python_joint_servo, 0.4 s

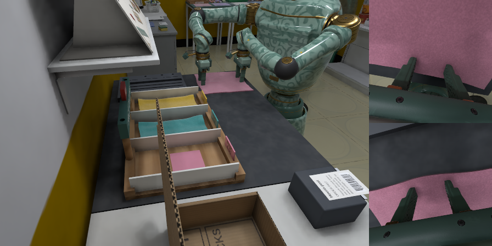R joints 105 41 -100 102 116 -96 117, 529 -186 18, -1 0 -100, -43 -90 0, 50. L joints 82 -4 -84 106 117 -130 128, 344 -90 18, 0 0 -100, -44 -90 0, 50. Torso joints 191. Base. Camera 1267 665 522, -49 -66 -57, -80 60 -1
right.servo_j([1.828, 0.707, -1.747, 1.788, 2.030, -1.674, 2.041])
right.gripper.move(0.050)
left.servo_j([1.440, -0.078, -1.463, 1.858, 2.036, -2.268, 2.237])
left.gripper.move(0.050)
torso.move(0.191)
base.move(0.000, 0.000, 0.000)

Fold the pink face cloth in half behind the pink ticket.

right.servo_j([1.818, 0.706, -1.747, 1.781, 2.020, -1.667, 2.034])
left.servo_j([1.427, -0.077, -1.466, 1.850, 2.019, -2.265, 2.225])
